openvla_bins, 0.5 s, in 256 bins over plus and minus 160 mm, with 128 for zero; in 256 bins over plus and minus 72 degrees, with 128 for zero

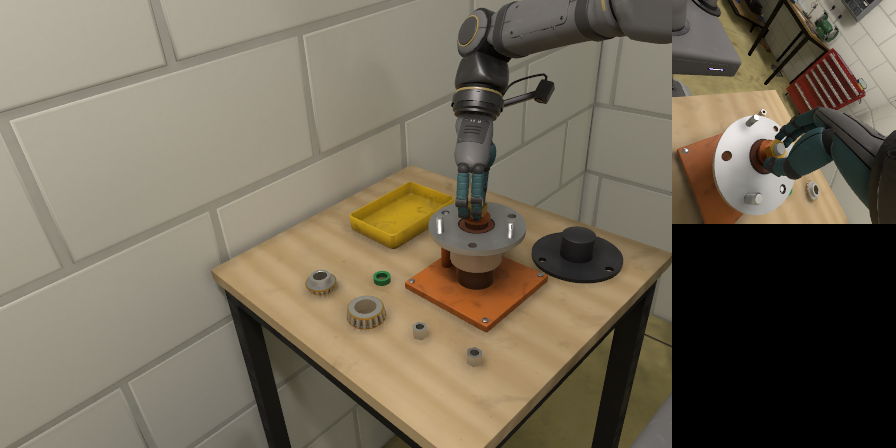R 185 -26 720, 12 85 52, -44 51 -74, 26, tips 15 20 105, 20 59 105, 6 59 105. Base. Camera 504, -12 -85 -51

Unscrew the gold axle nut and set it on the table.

128 128 128 140 218 182 108 127 128 128 128 128 128 128 128 128 128 128 128
